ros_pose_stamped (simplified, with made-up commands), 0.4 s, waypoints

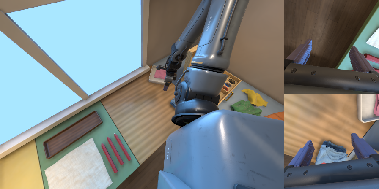R 88 -533 184, 0 0 -100, -8 -100 0, 94. L 200 211 85, 0 0 -100, 89 -46 0, 94. Base. Head -77 60. Camera 175 -65 783, 11 -49 -87, -98 -22 0
right_pose: {position: {x: 0.0876, y: -0.5327, z: 0.1843}, orientation: {x: 0.999, y: -0.041, z: -0.001, w: 0.000}}
right_gripper: {position: 0.0940}
left_pose: {position: {x: 0.2002, y: 0.2108, z: 0.0846}, orientation: {x: 0.855, y: 0.519, z: 0.000, w: 0.000}}
left_gripper: {position: 0.0940}
base: {forward: 0.0000, left: 0.0000, turn_left: 0.000}
head: {pan: -1.347, tilt: 1.050}

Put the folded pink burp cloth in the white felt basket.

finished: true
